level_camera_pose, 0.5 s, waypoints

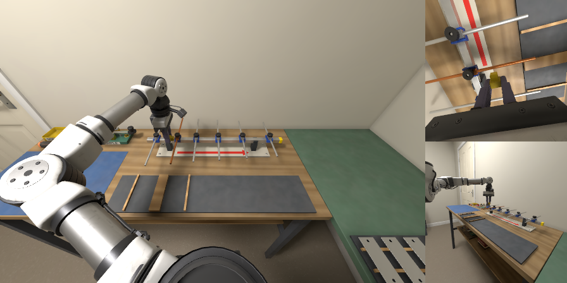R -189 428 500, 2 100 0, -1 0 -100, 21. Base. Head 0 42. Camera 1367, 0 67 74, 100 0 0
R453607375502600500499500400021 B500500500 E500500

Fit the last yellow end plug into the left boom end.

R420610390500600500500500400012 B499500500
